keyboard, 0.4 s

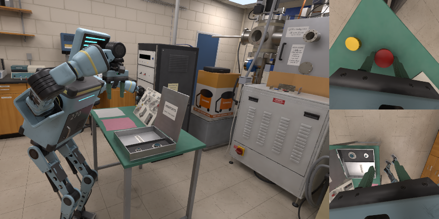R -215 221 860, 0 100 0, -71 0 -70, 56. L -203 610 1951, 8 98 15, 87 1 -50, 50. Base. Camera 625, 2 30 95, 100 -8 0

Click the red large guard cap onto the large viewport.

L> a4 r37 s7 x10
